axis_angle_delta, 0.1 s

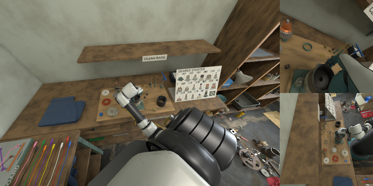R 409 -357 145, 2 -2 -100, 47 -88 2, 75, tips 16 2 124, 23 92 126, 7 92 126, -10 43 56, -22 42 51. Base. Head -44 49. Camera 49 -58 724, 47 -46 -75, -69 -72 0

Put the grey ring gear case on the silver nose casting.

position: 0.0 0.0 0.3; rotation: -0.91 -0.42 0.06 0.3; gripper: 6.0; thumb: 0.0 3.0 -0.3; index: -0.1 -1.3 0.0; middle: 0.0 -1.5 -0.2; ring: 0.0 -0.1 0.0; little: 0.1 -0.1 0.1
base: 0.0 0.0 0.0
head: 0.1 0.0
